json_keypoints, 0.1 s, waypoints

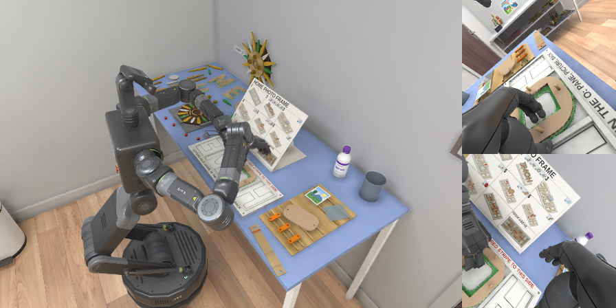R 432 -260 216, 0 0 -100, 94 34 0, 96, tips 15 -12 123, 21 106 124, 4 106 125, -13 107 122, -28 104 102. L 413 -110 34, 0 -10 -100, -9 99 -9, 34, tips 16 -22 124, 24 -71 125, 6 -71 125, -10 -43 56, -22 -42 51. Base. Camera -61 -1086 1068, 32 68 -66, 90 -43 0
{"right": {"points": [432.6, -260.5, 335.9, 377.9, -279.8, 215.9, 486.9, -240.1, 215.9], "thumb": [15.0, -12.1, 123.1], "index": [21.1, 105.7, 124.2], "middle": [4.0, 106.3, 125.3], "ring": [-12.5, 106.7, 121.6], "little": [-28.1, 104.4, 102.2]}, "left": {"points": [413.0, -98.6, 153.1, 410.3, -83.2, 31.1, 415.2, -136.9, 36.3], "thumb": [15.6, -22.3, 124.0], "index": [23.9, -71.4, 125.3], "middle": [6.2, -71.4, 124.6], "ring": [-10.1, -43.1, 55.8], "little": [-21.9, -41.6, 50.9]}, "base": [0.0, 0.0, 0.000]}

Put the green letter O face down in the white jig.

{"right": {"points": [432.7, -260.6, 335.9, 378.0, -280.0, 215.9, 487.0, -240.3, 215.9], "thumb": [14.9, -12.0, 123.1], "ring": [-12.6, 106.7, 121.6]}, "left": {"points": [412.8, -98.4, 159.1, 410.3, -82.0, 37.0, 415.6, -137.5, 42.3], "thumb": [15.6, -20.6, 124.2], "index": [23.9, -71.2, 125.1], "middle": [6.3, -70.6, 125.0], "ring": [-10.2, -42.7, 56.8], "little": [-21.5, -41.6, 50.9]}}
